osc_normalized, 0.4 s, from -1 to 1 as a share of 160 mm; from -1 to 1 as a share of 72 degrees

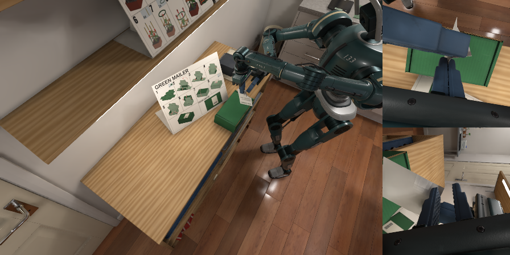R 498 11 1067, 68 69 -23, 0 32 95, 20. L 527 -8 1038, -18 16 -97, 67 74 -1, 0. Base. Camera 875 707 1863, -6 -53 -85, -99 11 0

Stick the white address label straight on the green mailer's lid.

[0.000, 0.000, 0.000, 0.000, 0.000, 0.000, 0.63, 0.000, 0.000, 0.000, 0.000, 0.000, 0.000, 1.00, 0.000, 0.000, 0.000]
